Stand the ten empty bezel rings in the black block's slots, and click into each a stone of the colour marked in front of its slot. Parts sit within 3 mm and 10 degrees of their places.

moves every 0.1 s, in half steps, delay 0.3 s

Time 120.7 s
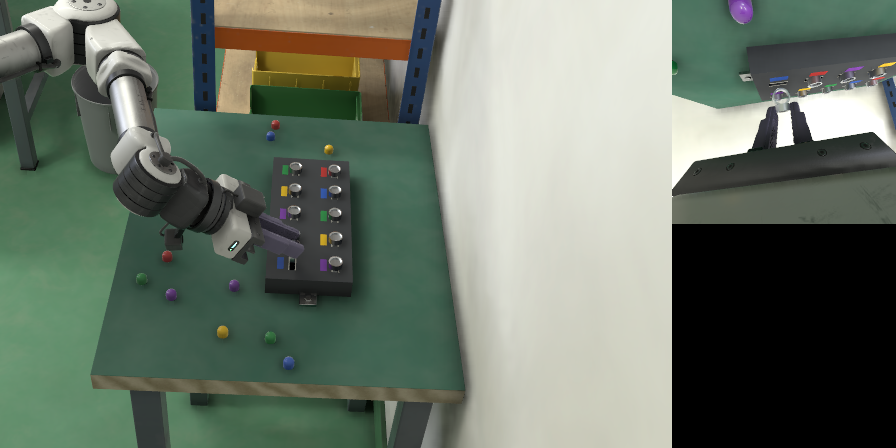C544 R505708457579558517478501598018e425674531

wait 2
R500502500
R500504500
R500506500
R500508500
R500510500
R500512500
R500512500
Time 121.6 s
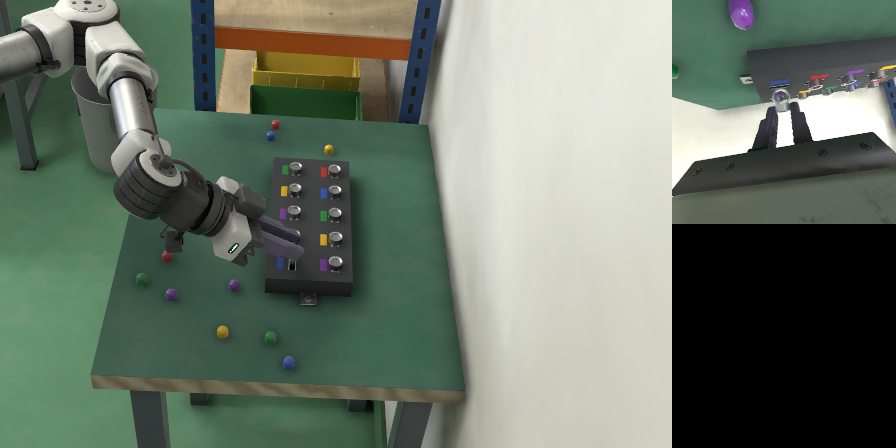C544 R505710457579558517478501598018e425675531

R500512500
R500510500
R500512500
R500512500
R500512500
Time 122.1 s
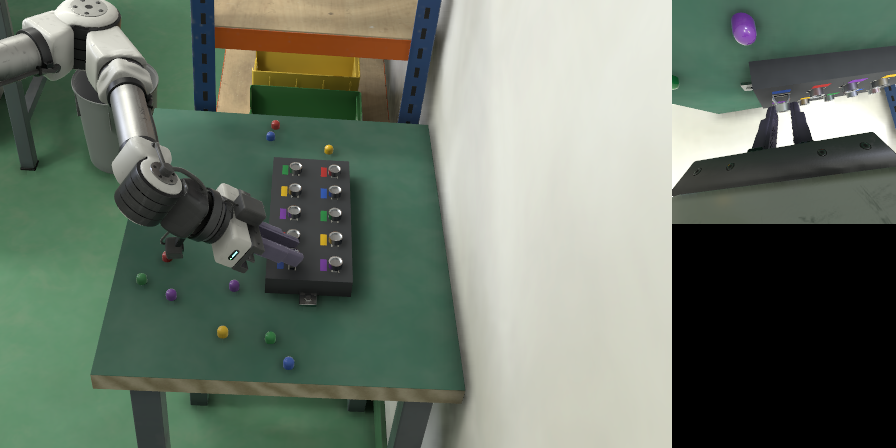C544 R505713457579558517478501598018e425677531

R500508500
hold
hold
R500500500500500500507
hold
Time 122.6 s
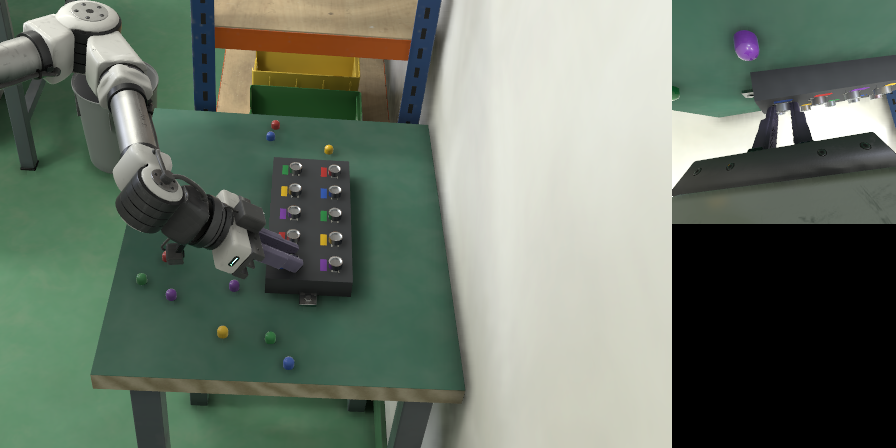C544 R505715457579558517478501598018e425678531

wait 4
R500498500
R500494500
R499488498500502500500
R498486499499506502500
R496488499500516506500
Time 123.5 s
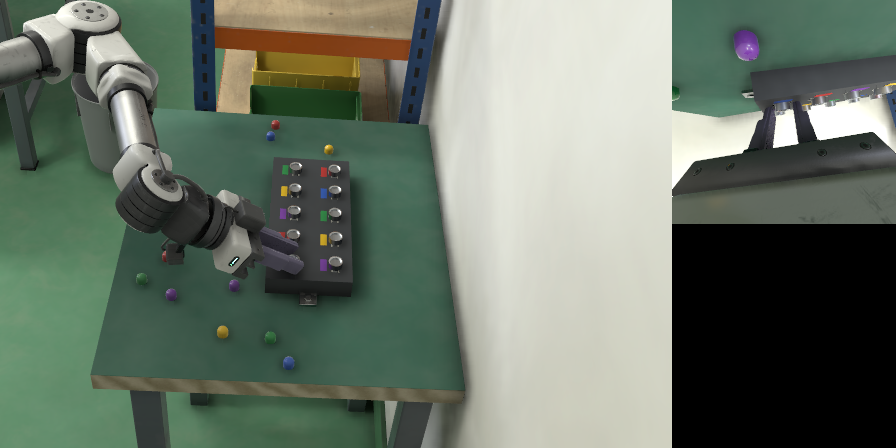C544 R505715457579558517478501598025e425678531

R494492500499528511500
R489496499500544515500
R484500496501558520500
R482500494502570524500
R480500495505578526500
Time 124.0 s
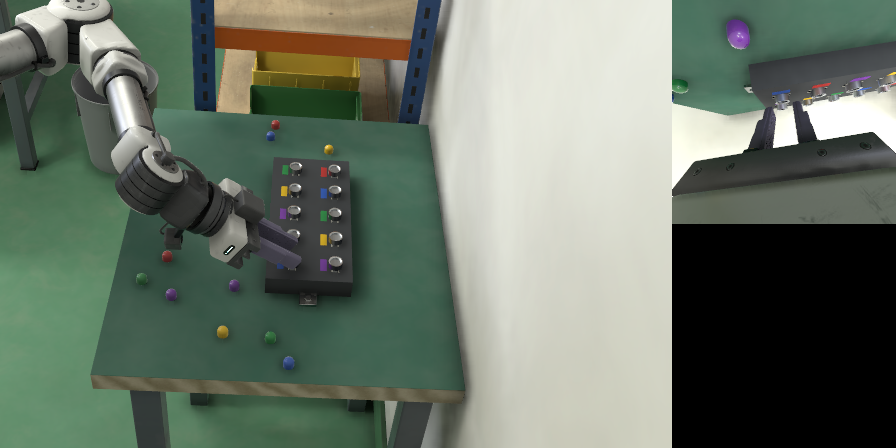C544 R504712456578562508490500599025e421675534

R480498495509578525500
R482498494512576522500e498458499
R481498492515576519500e518494491
R480500493517580518500
R477502492521582517500
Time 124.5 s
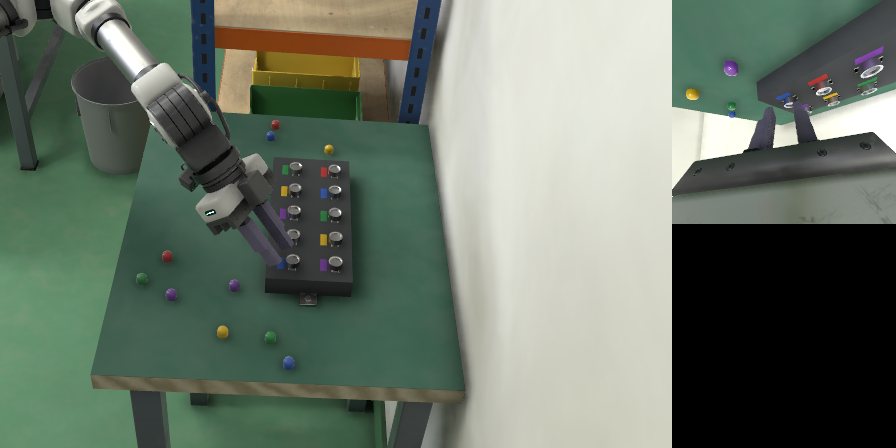C544 R499712455551579465556500583025e408659542

R477502492524582512500
R477500492527582507500
R480500493528582503500
R480500493527582499500
R480500493528582497500
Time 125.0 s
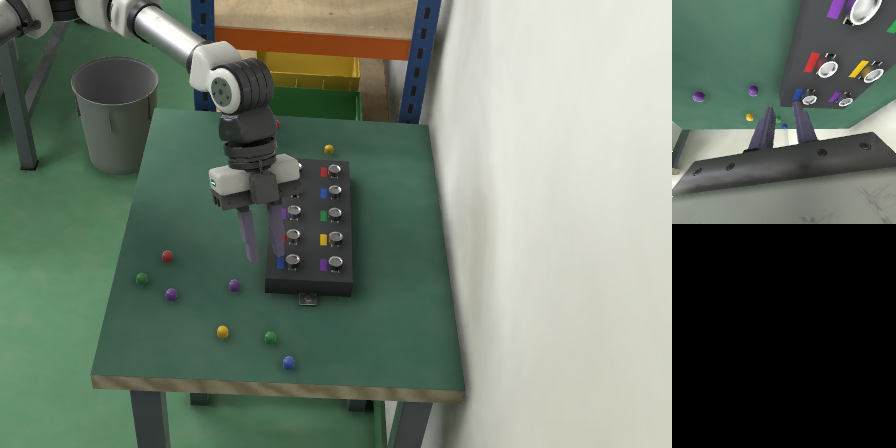C544 R494712453510591459597501524025e420659535

R480500495527580493500
R480500493524580488500
R480502493521576486500
R482502496517568485500
R486508495513554486500
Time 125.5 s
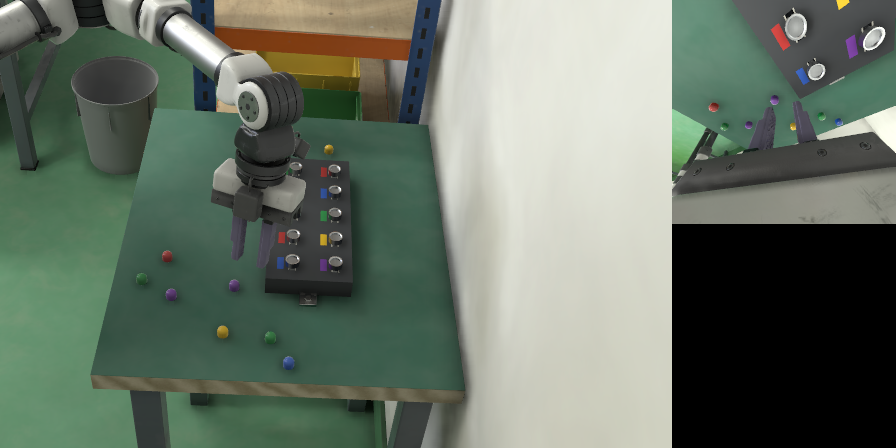C544 R489712452491598481591500458025e430655527

R489518497508540490500
R493526498505524495500
R498530499501512498500
R500524500
R500514500
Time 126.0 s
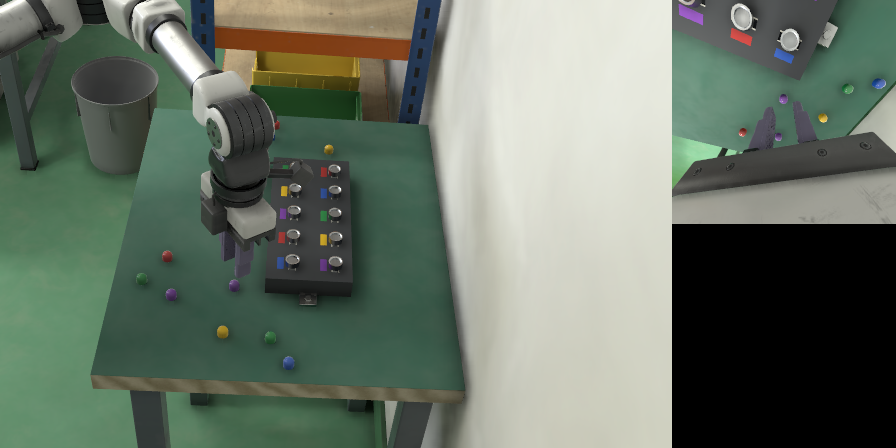C544 R484715451498600499552500414025e432653524

R500506500
hold
hold
hold
hold
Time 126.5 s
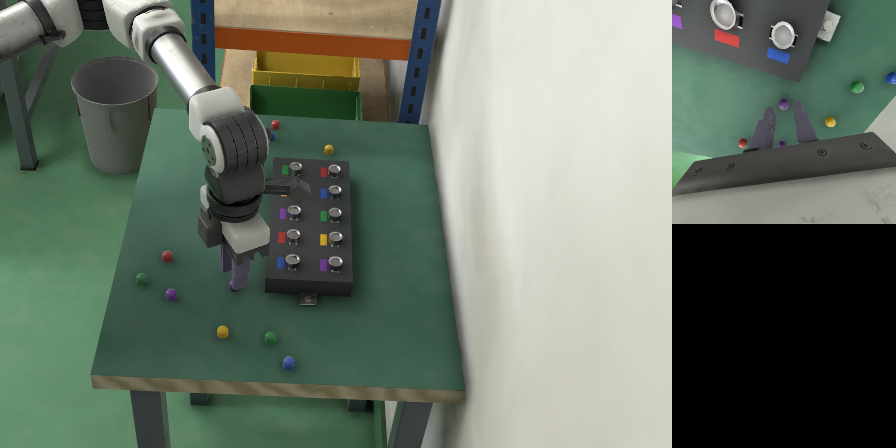C544 R484719450499600500549500413025e432654524

R500504500
R500510500
R500516500
R500518500
R500516500
R500510500
hold
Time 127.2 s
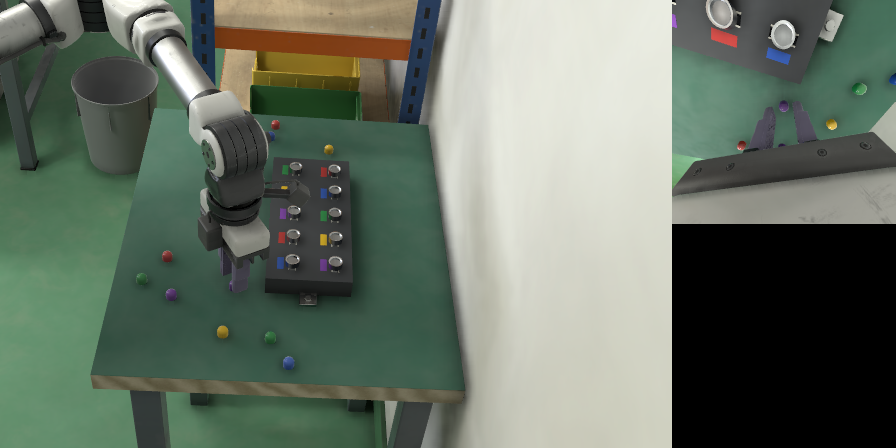C544 R484721451499600500549500413025e432656524

hold
hold
R500500500499500498474
hold
hold
hold
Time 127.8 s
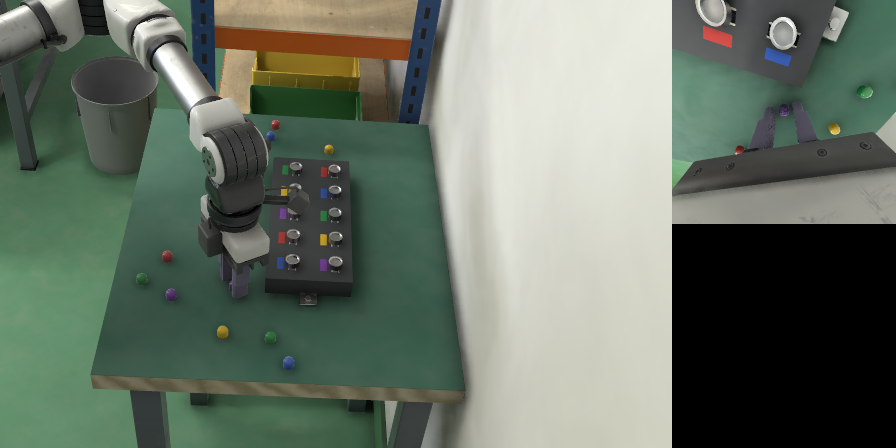C544 R484723451499600500549500413025e432656524

hold
hold
hold
hold
hold
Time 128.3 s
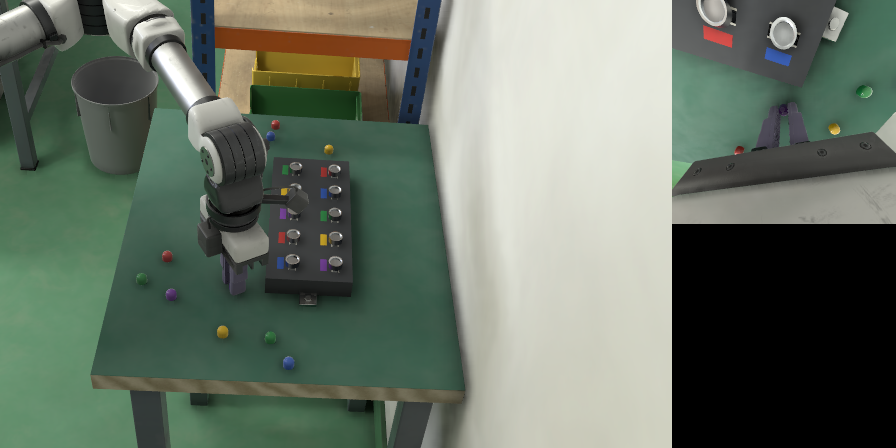C544 R484723451500600499549499413012e432656525

hold
R500496500
R500490500
R504474501
R511460503
R528452505
R548454508
R571466512
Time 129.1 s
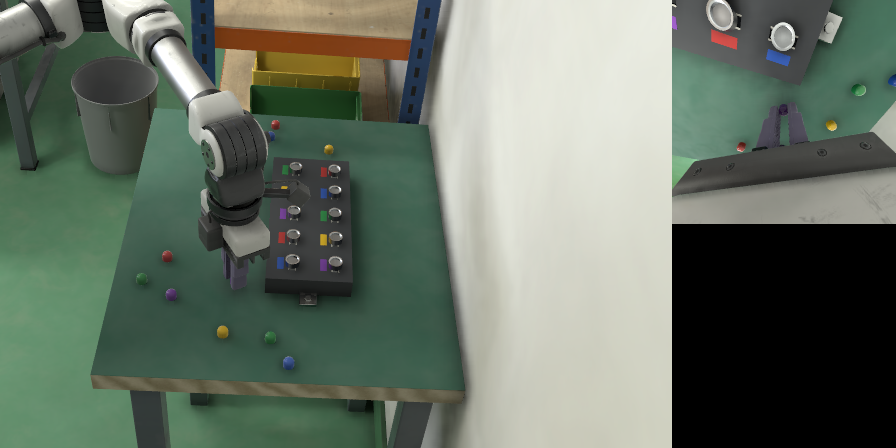C544 R485719451500600499549499413012e432655524

R591480515
R598492518502500499500
R595498516
R580500514
R559504511
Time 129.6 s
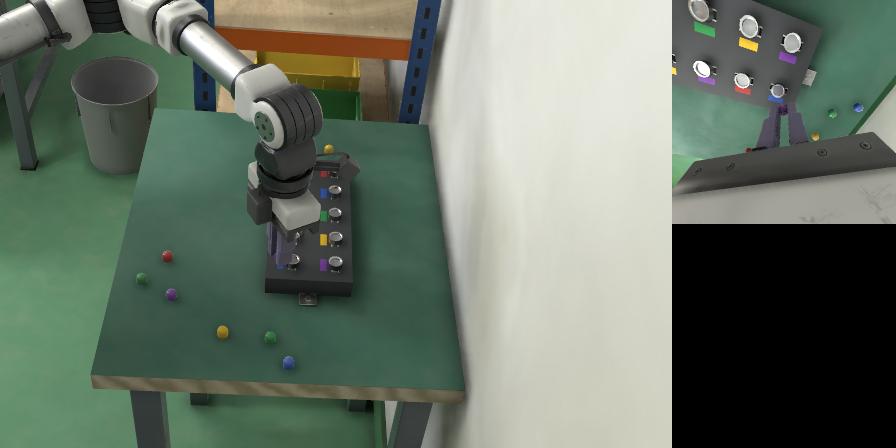C544 R505710454499600499549500413012e439652516

R537508507
R519508503
R506506500
R500504500
hold
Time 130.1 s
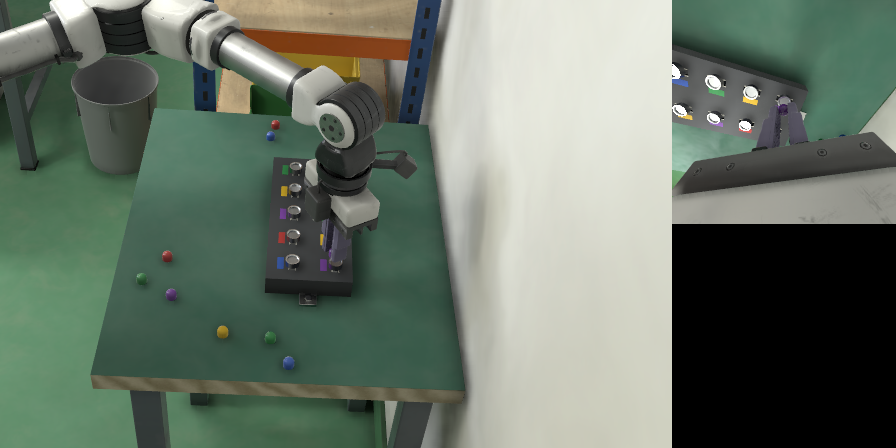C544 R518711456500600500549500413012e444654509

R500502500
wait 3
R500502500
R500506500
R500510500
R500510500
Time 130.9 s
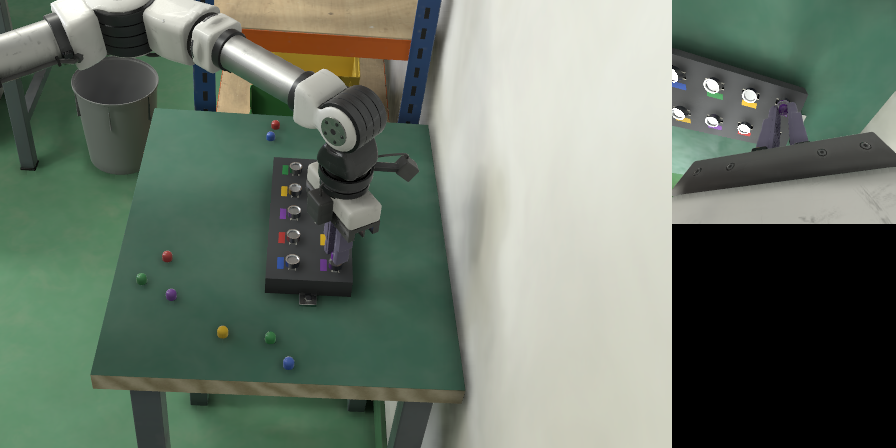C544 R519712456500600500549500413012e445654508

R500510500
R500510500
R500512500
R500512500
R500512500
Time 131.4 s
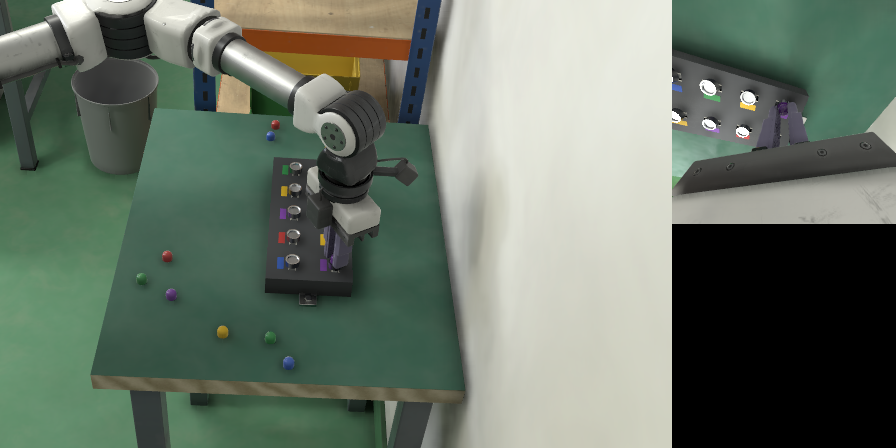C544 R519714456500600500549500413012e445655508

hold
R500508500
R500502500
hold
hold
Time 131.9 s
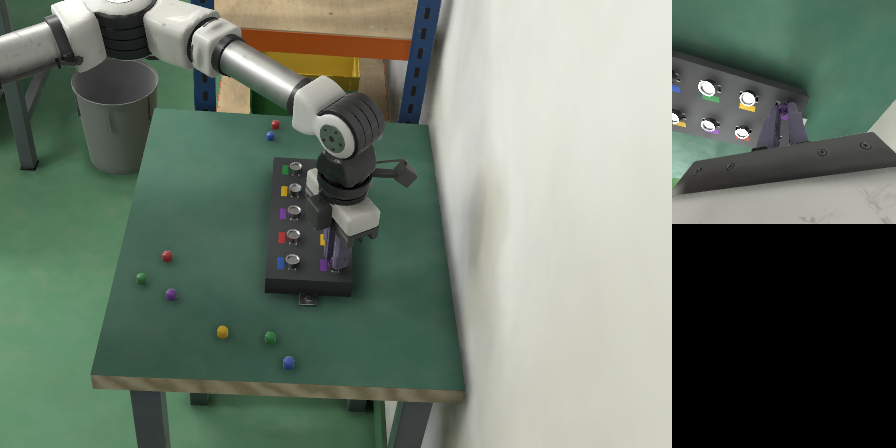C544 R519714456500600500549500413012e445655508

hold
R500500500500500500513
hold
hold
hold
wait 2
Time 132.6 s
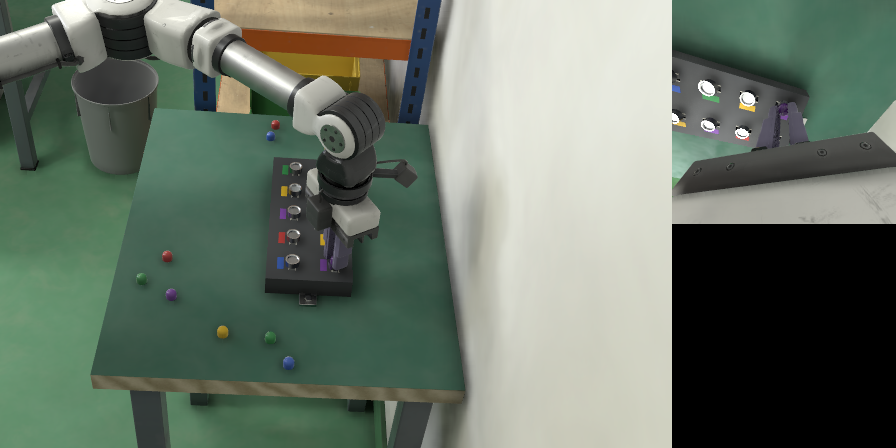C544 R519714456500600500549500413013e445655508

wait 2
R500498500
R500494500
R499484496
R494476491
R484476477
R471482462
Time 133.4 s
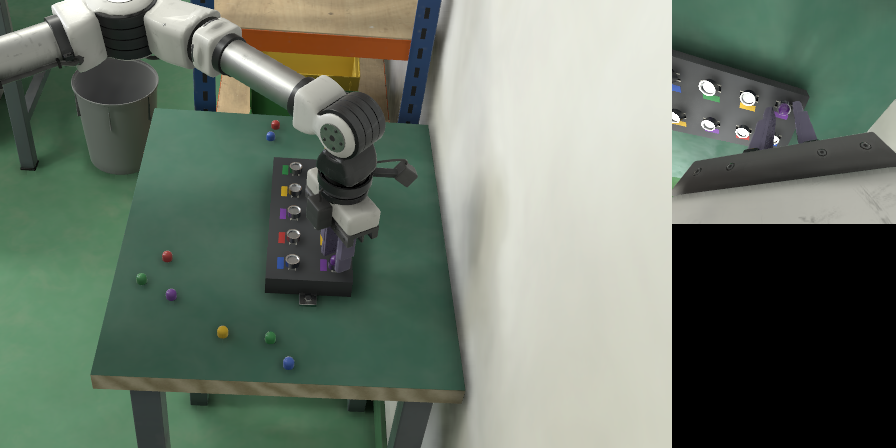C544 R519714456500600500549500413025e445655508

R456490441
R446498427
R442502420
R442506422
R450518435
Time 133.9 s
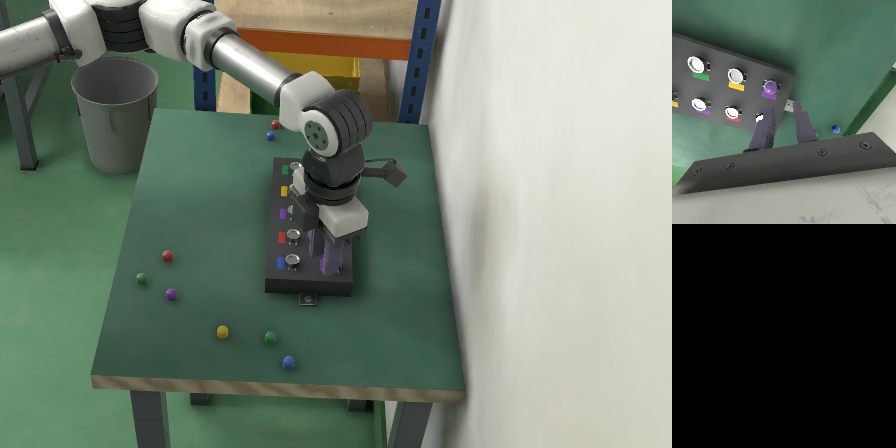C544 R511709446500600500549500413025e445651507

R463532452
R478540471
R490538486
R497526495
R499514498
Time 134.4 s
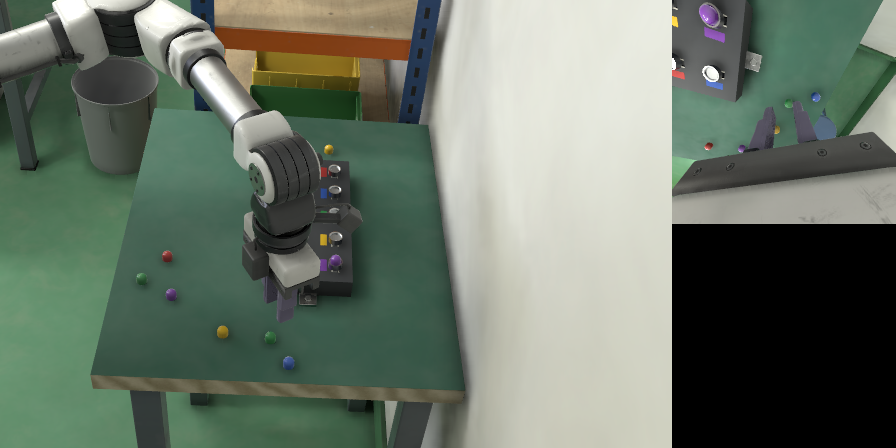C544 R498714429500600500549500413025e447653504

R500506500
hold
hold
hold
hold
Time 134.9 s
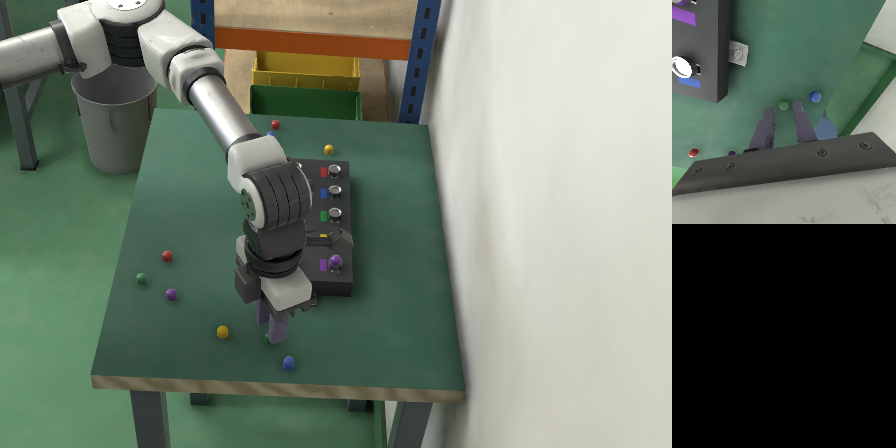C544 R497719428500600500549500413025e448655504

R501504502
R501510502
R500516500
R499518498
R500514500
R500510500
hold
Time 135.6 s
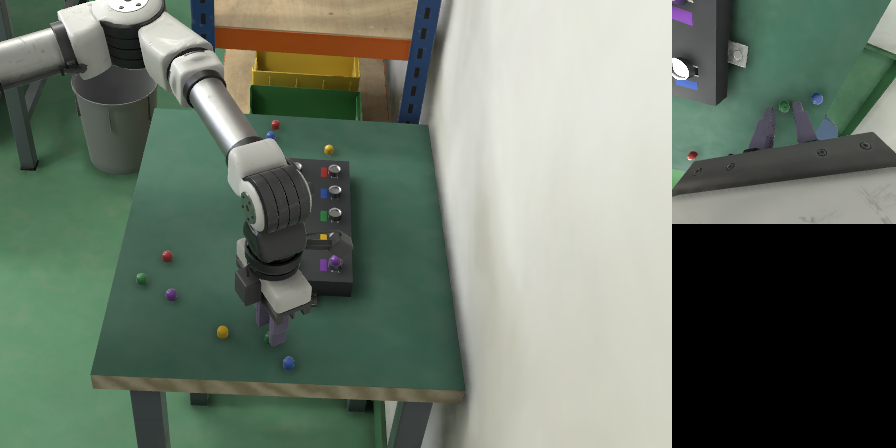C544 R497721428500600500549500413025e448656504

R500502500
hold
hold
R500500500500500500474
hold
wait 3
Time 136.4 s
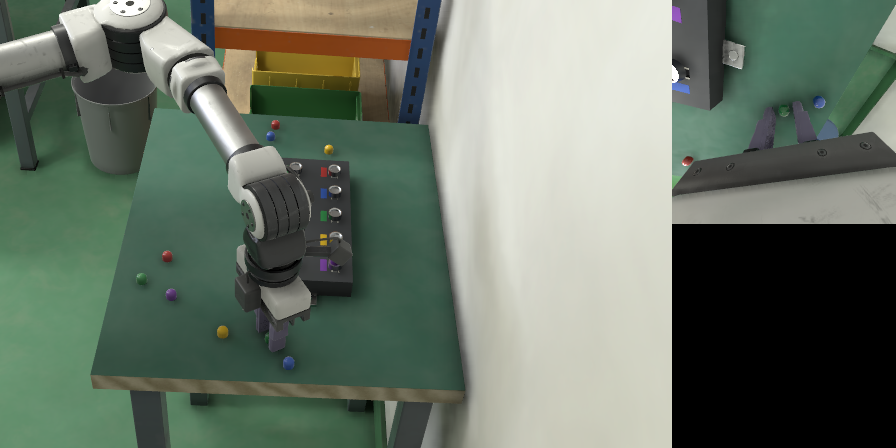C544 R497723428500600500549500413025e448657504

hold
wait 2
R500496500
R500490500
R501474504
R502460508
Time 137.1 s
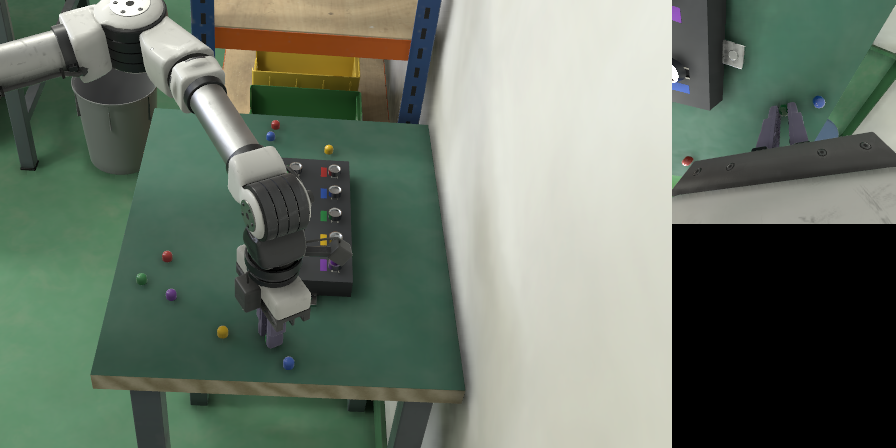C544 R497723428500600500549500413012e448657504

R510452522
R517452539
R525466562
R532480581
R538492597
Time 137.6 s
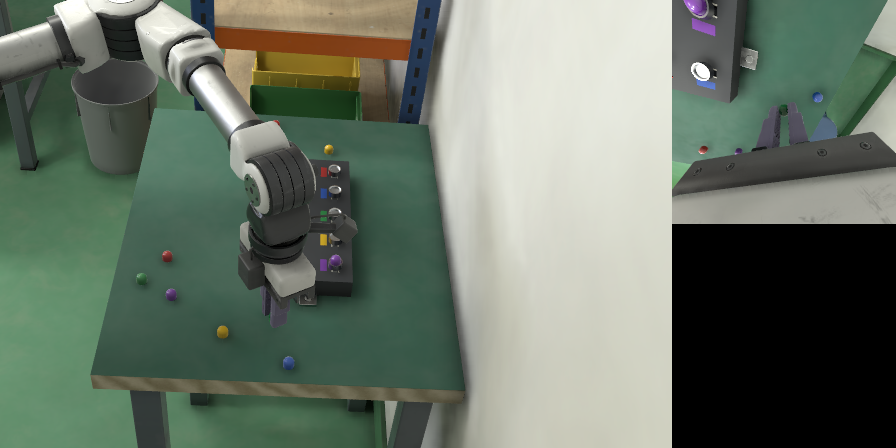C544 R499714432500600500549500413012e447653505

R542498605
R543500609
R543500609
R541500601
R536502590
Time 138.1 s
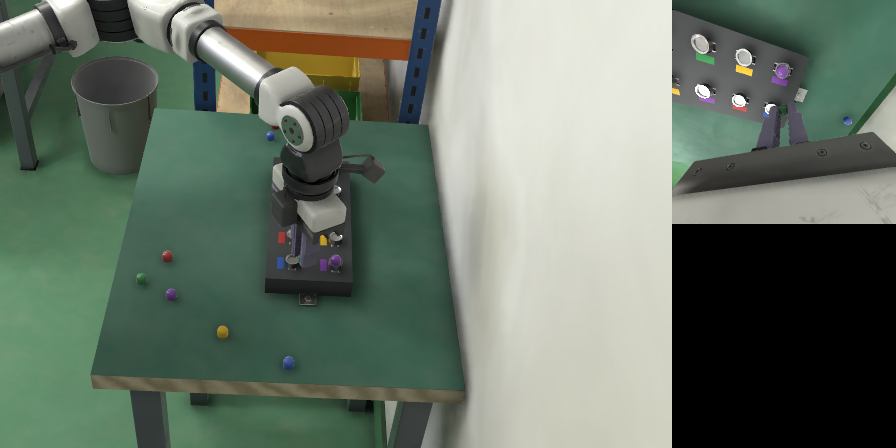C544 R509710455500600500549500413012e441652514

R527502570
R519502549500500500500
R512504528
R506506513
R503506503
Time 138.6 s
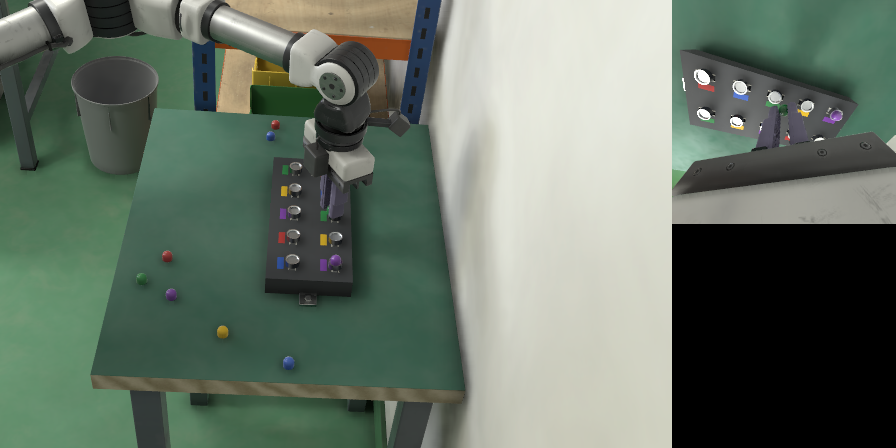C544 R518710480500600499549500413012e437654519

R502504499
hold
hold
hold
hold
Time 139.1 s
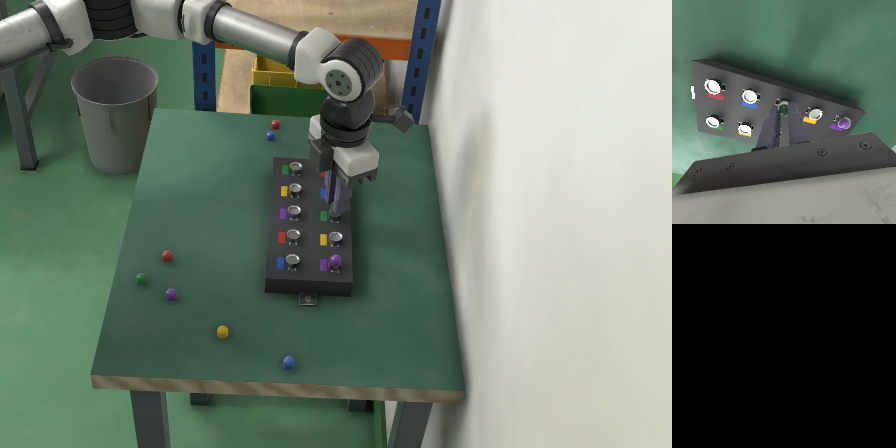C544 R519712481500600500549500413012e437654519

hold
R500504500
R500506500
R500508500
R500510500
R498512501
R498512501
R500512500
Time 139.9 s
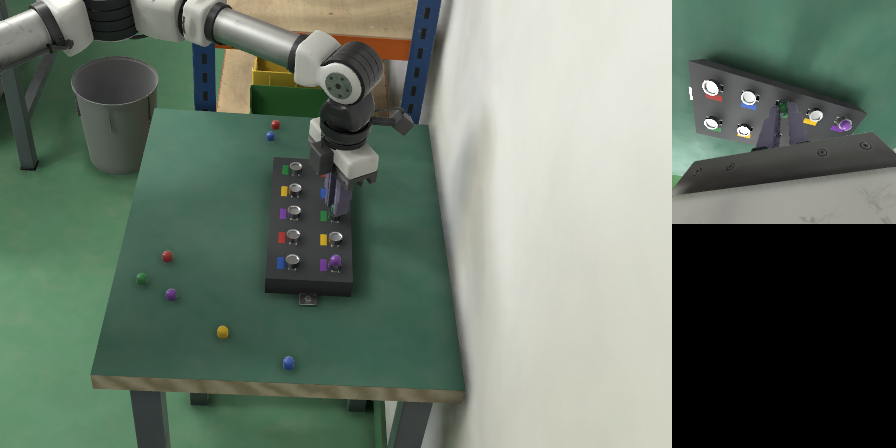C544 R519713481500600500549500413012e437655519

R500512500
R500512500
hold
R500506500
R500502500
R500500500
hold
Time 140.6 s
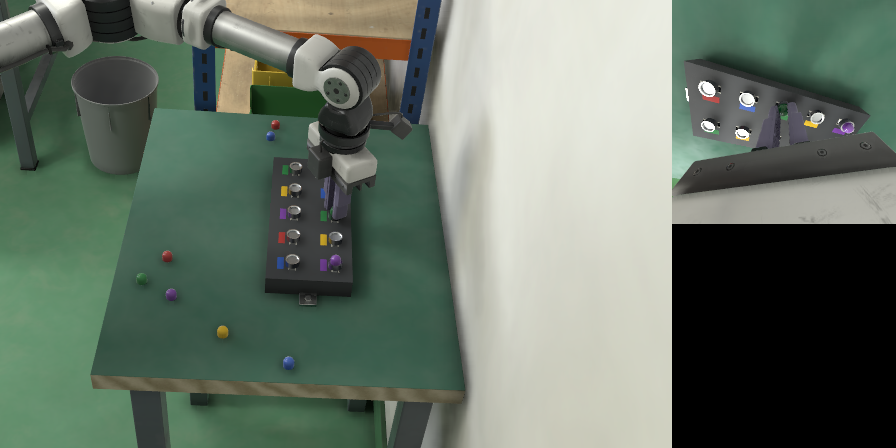C544 R519714481500600500549500413012e437656519

hold
R500500500500500500513
hold
hold
hold
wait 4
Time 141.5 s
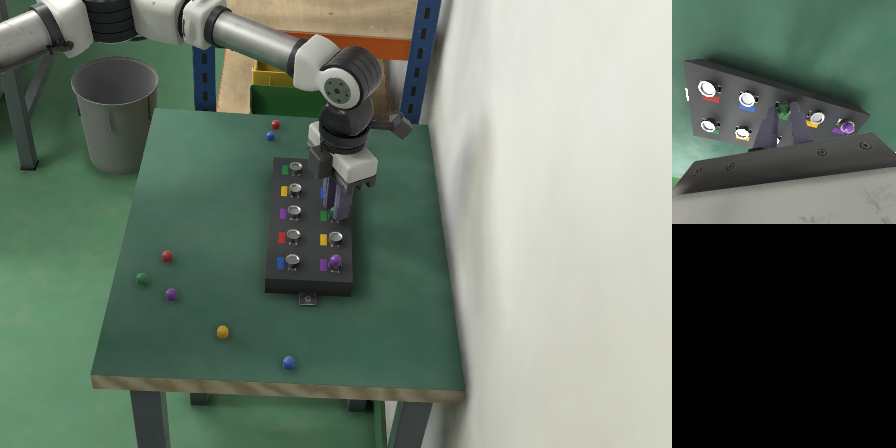C544 R519714481500600500549500413025e437656519

R500498500
R500494500
R501484504
R501476510
R498476525
R497482544
R498490571
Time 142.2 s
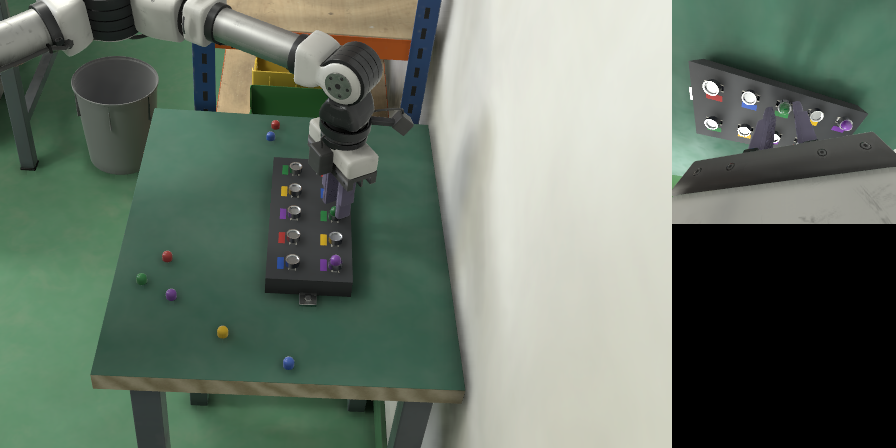C544 R519712482500600500549500413025e437655519

R497496592
R498500608
R496502617
R495504613
R495506600
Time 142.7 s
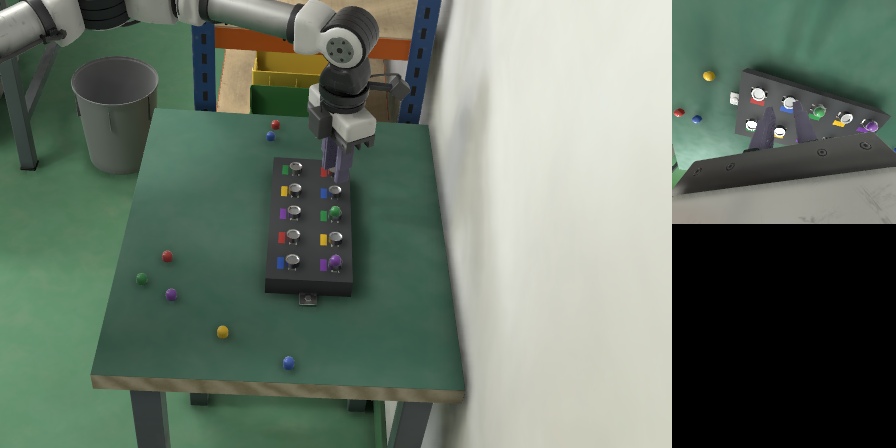C544 R519709499500600499549499413025e433654523

R498518579
R498530556
R498538533
R500538516
R501528504
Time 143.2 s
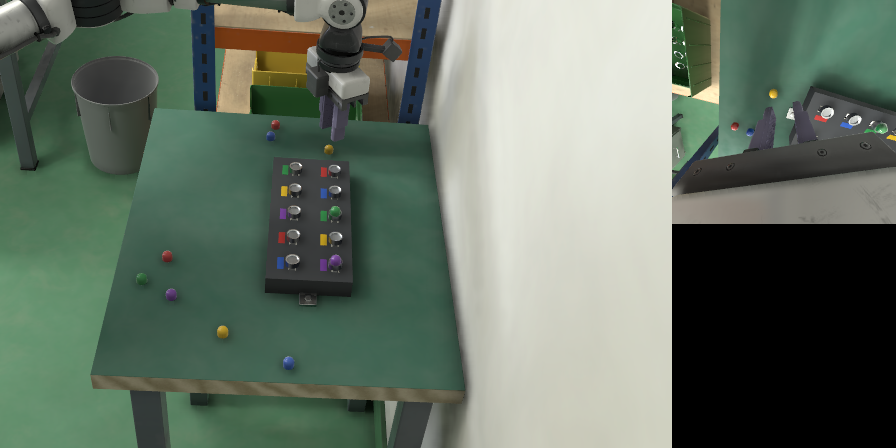C544 R518711525500600499549499413025e428656528

R500516500
hold
hold
hold
hold
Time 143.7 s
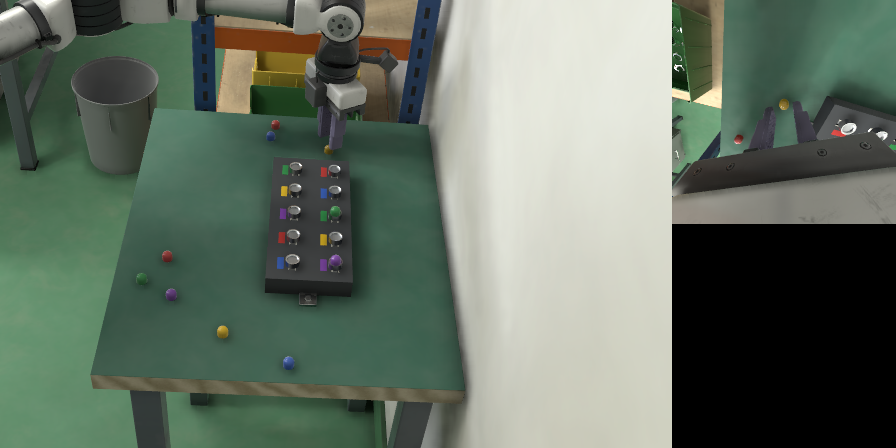C544 R518719528500600500549500413025e428660529

hold
R500506500
R500512500
R500516500
R500516500
R500514500
R500510500
hold
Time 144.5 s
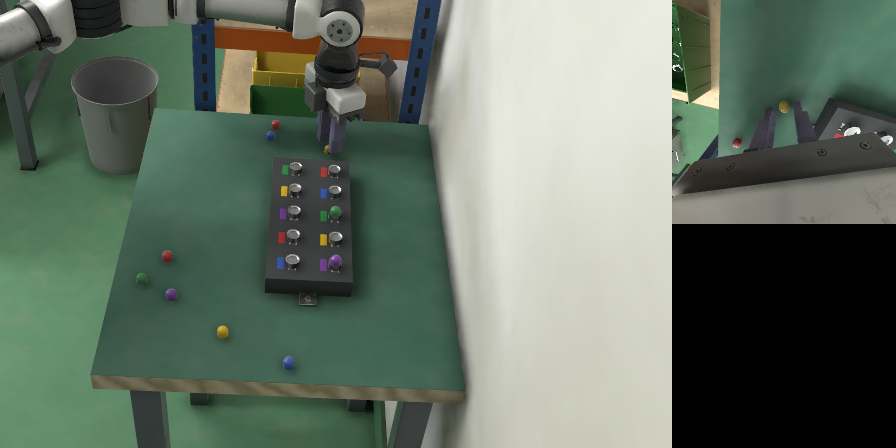C544 R518721528500600499549499413025e428661529

hold
hold
R500500500500500500474
hold
hold
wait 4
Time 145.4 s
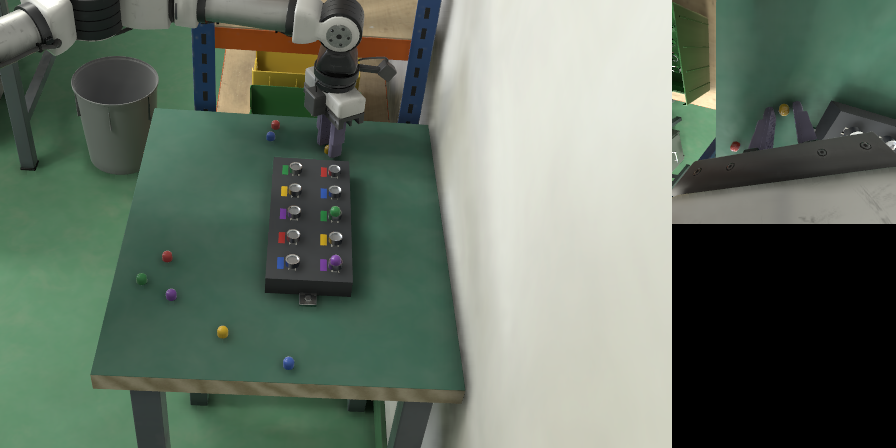C544 R518723528500600500549499413025e428662529

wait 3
R500496500
R499490498
R499474496
R496460491
R488452472
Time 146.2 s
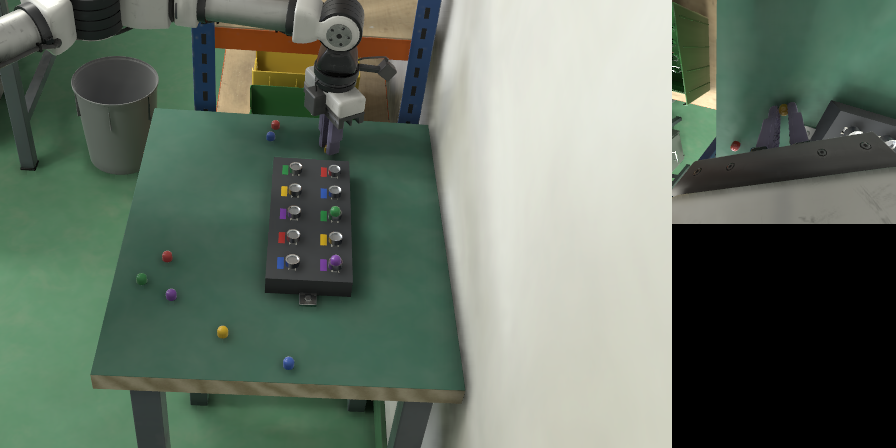C544 R518722528500600499549499413012e428661529

R481452451
R473464429
R467480414
R464492404
R463496406
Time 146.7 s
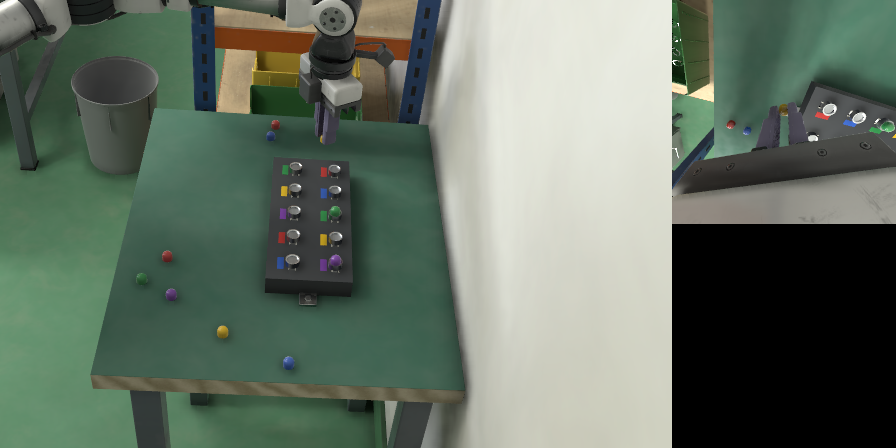C544 R514711518500600500549500413012e424655531

R468500419
R476502440
R486506464
R493508483
R498508494
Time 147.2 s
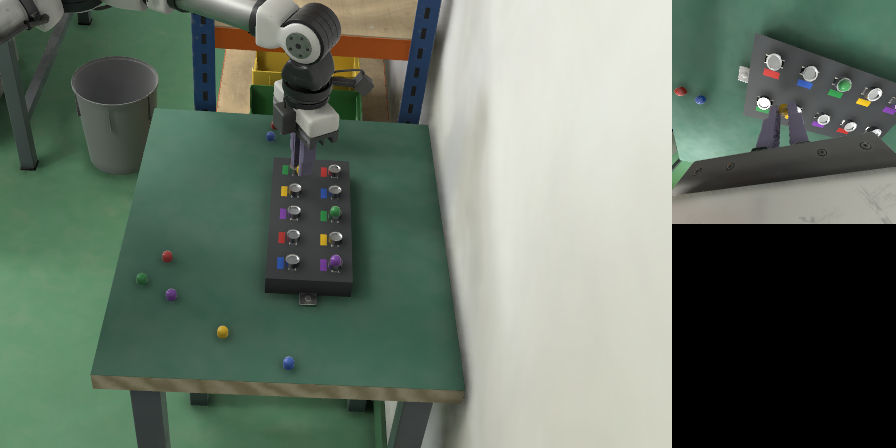C544 R506710497500600500549500413012e422653532

R499506498
hold
hold
hold
hold
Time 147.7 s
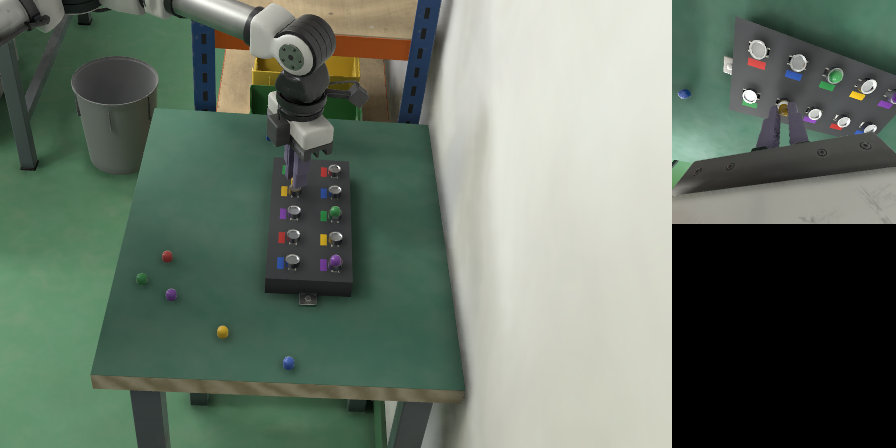C544 R504711494500600500549500413012e422653532

hold
R500502500
R500506500
R500510500
R500510500
R500510500
R500510500
R500510500
R500512500
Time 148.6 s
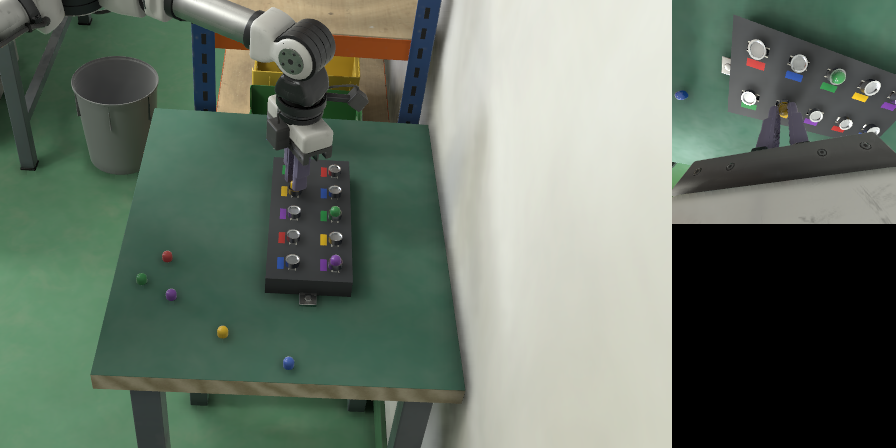C544 R504713494500600500549500413012e422654532

R500512500
hold
R500508500
R500502500
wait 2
R500502500500500500513
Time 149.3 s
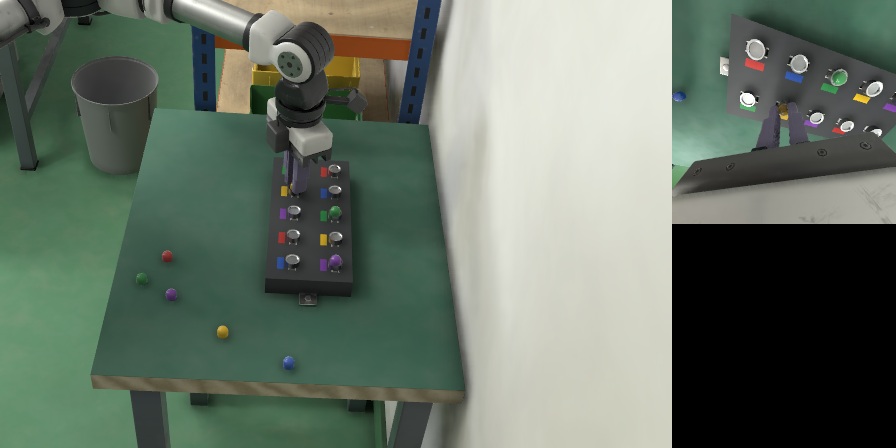C544 R504714494500600500549500413012e422655532

hold
hold
hold
hold
hold
hold
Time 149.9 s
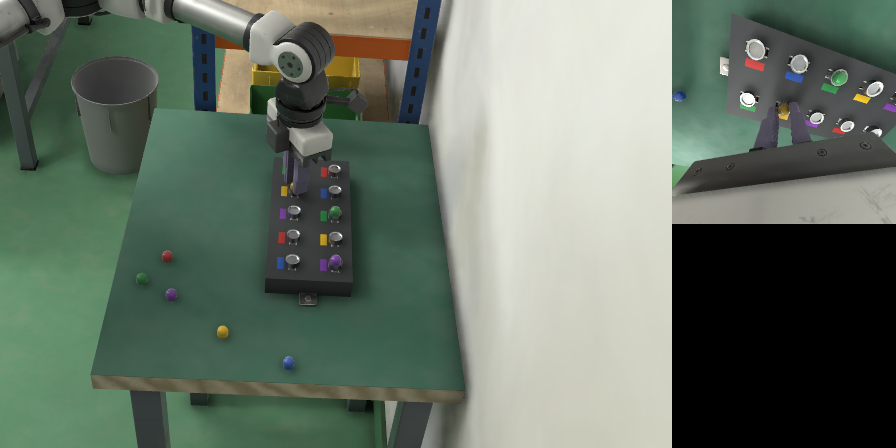C544 R504714494500600500549500413025e422655532

hold
R500496500
R500494500
R498488499
R495484495
R482486488
R467492478
R449498464
